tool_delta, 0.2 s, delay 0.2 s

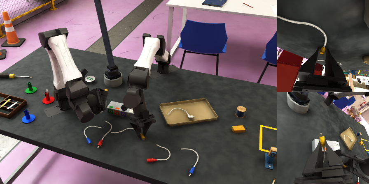R -154 722 987, 62 50 60, 73 -66 -21, 13. L 9 816 819, 21 87 -45, 89 3 46, 25. Camera 1680, 0 59 81, 100 0 0

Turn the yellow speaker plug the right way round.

R485517509501504518490 L495503456504500497500
